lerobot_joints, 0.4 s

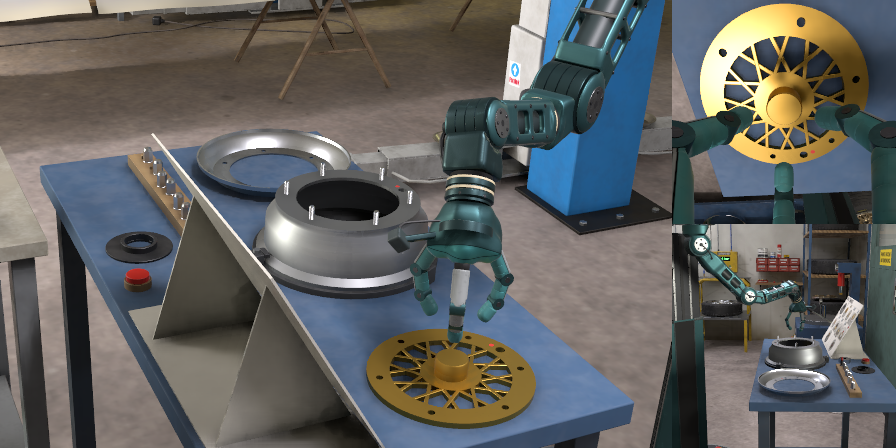R joints -73 39 66 19 -69 152, 217 549 95, 0 0 -100, 17 -99 0, 61, tips 0 -39 152, 33 19 152, -33 19 152. Torso joints 784. Base. Camera -1 1769 813, 27 -86 -44, -95 -32 4
{"j1.pos": -72.7, "j2.pos": 38.6, "j3.pos": 66.0, "j4.pos": 18.5, "j5.pos": -69.0, "j6.pos": 151.8, "grip.pos": 41, "thumb_x.pos": 0.0, "thumb_y.pos": -38.5, "thumb_z.pos": 152.5, "index_x.pos": 33.4, "index_y.pos": 19.3, "index_z.pos": 152.4, "middle_x.pos": -33.4, "middle_y.pos": 19.3, "middle_z.pos": 152.4, "t1.pos": 784.3, "forward.pos": 0.0, "left.pos": 0.0, "turn_left.pos": 0.0}

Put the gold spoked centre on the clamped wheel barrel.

{"j1.pos": -72.5, "j2.pos": 38.2, "j3.pos": 66.7, "j4.pos": 18.6, "j5.pos": -69.0, "j6.pos": 151.7, "grip.pos": 41, "thumb_x.pos": 0.0, "thumb_y.pos": -38.7, "thumb_z.pos": 152.6, "index_x.pos": 33.6, "index_y.pos": 19.6, "index_z.pos": 152.4, "middle_x.pos": -33.6, "middle_y.pos": 19.6, "middle_z.pos": 152.4, "t1.pos": 781.3, "forward.pos": 0.0, "left.pos": 0.0, "turn_left.pos": 0.0}
